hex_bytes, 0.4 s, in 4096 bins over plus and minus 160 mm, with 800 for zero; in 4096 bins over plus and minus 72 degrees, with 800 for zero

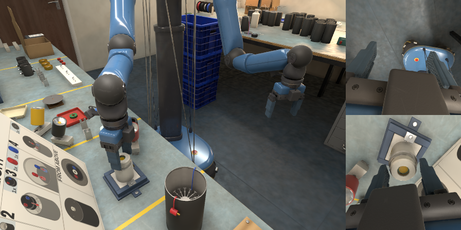R -154 459 460, 0 100 -1, -28 -1 -96, 58. L 421 466 708, 0 100 0, -99 0 -13, 94. Base. Camera 560, 0 56 83, 100 1 0

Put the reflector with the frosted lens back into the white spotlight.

7F47FD7F48008008004DE800800800800800800000800800800
